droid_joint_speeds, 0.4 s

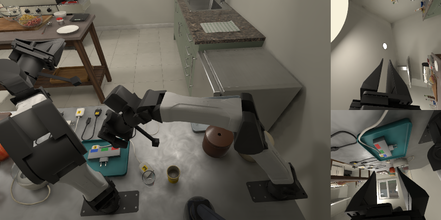R joints 71 43 52 40 83 -10, 235 264 136, 10 71 -70, -99 11 -4, 56. L joints -39 -4 119 -64 39 90, 444 409 409, 88 -29 39, 48 39 -79, 15. Camera -93 99 640, 67 -3 -74, -7 -100 -3

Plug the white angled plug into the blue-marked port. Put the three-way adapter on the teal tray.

[-0.01, -0.03, 0.06, 0.03, -0.01, -0.01, 0.26, 0.00, 0.00, 0.00, 0.00, 0.00, 0.00, 0.80]
